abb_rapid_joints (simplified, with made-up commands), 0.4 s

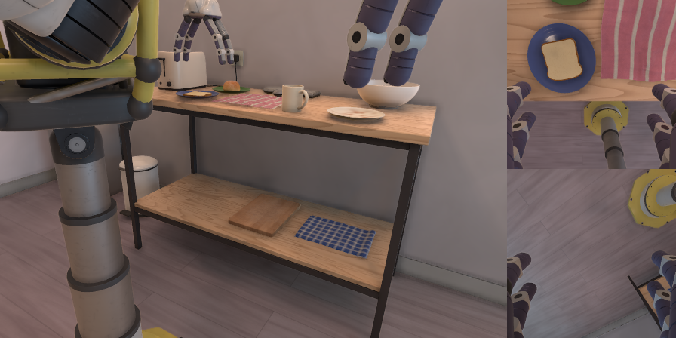R joints 54 121 -30 127 -59 100 108, 289 -689 1122, 0 0 -100, 0 100 0, 202, tips 29 -117 235, 29 116 235, -29 116 235, -29 -116 235. L joints -8 126 17 119 -56 79 -26, 506 533 1080, 0 0 -100, 52 -86 0, 202, tips 29 117 235, 29 -117 234, -29 -117 234, -29 117 234. Torso joints 570. Camera 6 -818 1140, 45 82 -36, 88 -48 3
T_ROB_R: MoveAbsJ [54.0,120.6,-30.1,126.7,-59.0,100.2,108.4], v10, fine, tool0;
T_ROB_R: g_MoveTo 201.7;
T_ROB_R: Set_thumb [29.5,-116.6,234.7];
T_ROB_R: Set_index [29.5,116.3,234.7];
T_ROB_R: Set_middle [-29.5,116.3,234.7];
T_ROB_R: Set_ring [-29.5,-116.3,234.7];
T_ROB_L: MoveAbsJ [-8.1,125.8,17.0,118.6,-55.6,79.1,-25.6], v10, fine, tool0;
T_ROB_L: g_MoveTo 201.7;
T_ROB_L: Set_thumb [29.5,116.9,234.5];
T_ROB_L: Set_index [29.5,-116.9,234.5];
T_ROB_L: Set_middle [-29.5,-116.9,234.5];
T_ROB_L: Set_ring [-29.5,116.9,234.5];
Set_torso [569.6];

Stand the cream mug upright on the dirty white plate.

T_ROB_R: MoveAbsJ [52.4,118.5,-29.0,127.4,-59.9,99.6,108.4], v50, fine, tool0;
T_ROB_R: g_MoveTo 183.9;
T_ROB_R: Set_thumb [29.5,-104.6,234.7];
T_ROB_R: Set_index [29.5,104.3,234.7];
T_ROB_R: Set_middle [-29.5,104.3,234.7];
T_ROB_R: Set_ring [-29.5,-104.3,234.7];
T_ROB_L: MoveAbsJ [-8.6,126.4,17.1,118.2,-55.3,78.6,-24.4], v10, fine, tool0;
T_ROB_L: g_MoveTo 184.6;
T_ROB_L: Set_thumb [29.5,104.9,234.5];
T_ROB_L: Set_index [29.5,-104.9,234.5];
T_ROB_L: Set_middle [-29.5,-104.9,234.5];
T_ROB_L: Set_ring [-29.5,104.9,234.5];
